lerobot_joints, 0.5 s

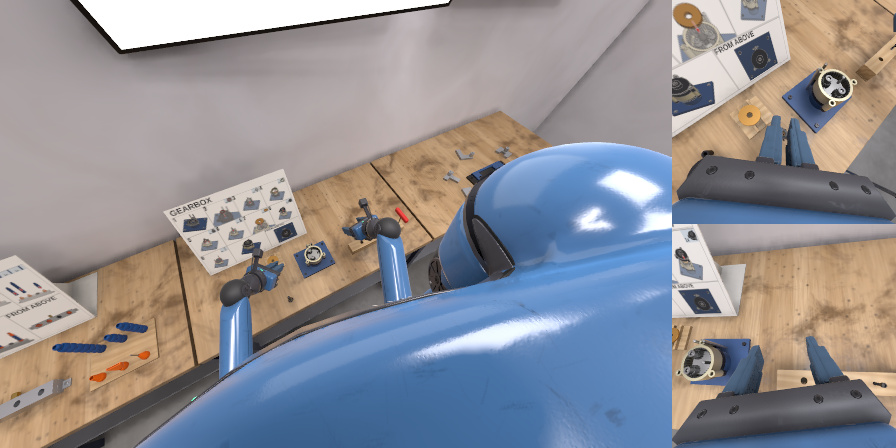R joints 24 -18 120 22 -68 145, 443 -290 136, 63 11 -77, 17 -99 0, 60. L joints -17 -13 110 24 -63 142, 434 24 107, 42 -51 -75, -77 -64 0, 12. Torso joints 831. Base. Camera 89 -31 881, 45 -24 -86, -47 -88 0
{"right_j1.pos": 23.8, "right_j2.pos": -18.0, "right_j3.pos": 119.8, "right_j4.pos": 22.3, "right_j5.pos": -68.3, "right_j6.pos": 144.6, "right_grip.pos": 64, "left_j1.pos": -16.7, "left_j2.pos": -13.4, "left_j3.pos": 110.4, "left_j4.pos": 24.1, "left_j5.pos": -63.2, "left_j6.pos": 142.0, "left_grip.pos": 13, "t1.pos": 830.9, "forward.pos": 0.0, "left.pos": 0.0, "turn_left.pos": 0.0}

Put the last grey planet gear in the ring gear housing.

{"right_j1.pos": 23.8, "right_j2.pos": -18.0, "right_j3.pos": 119.8, "right_j4.pos": 22.3, "right_j5.pos": -68.3, "right_j6.pos": 144.6, "right_grip.pos": 64, "left_j1.pos": -33.3, "left_j2.pos": -3.3, "left_j3.pos": 104.5, "left_j4.pos": 18.6, "left_j5.pos": -64.1, "left_j6.pos": 152.3, "left_grip.pos": 0, "t1.pos": 830.9, "forward.pos": 0.0, "left.pos": -0.2, "turn_left.pos": 0.0}
